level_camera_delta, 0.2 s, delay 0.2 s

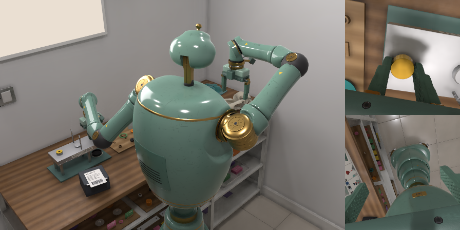R 257 668 1398, 0 100 0, 67 0 -74, 110. L -448 984 1570, 1 100 0, -78 0 -63, 33. Base. Camera 1113, -1 48 87, 100 3 0

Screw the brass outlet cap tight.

R500500500 L500500499500500500515
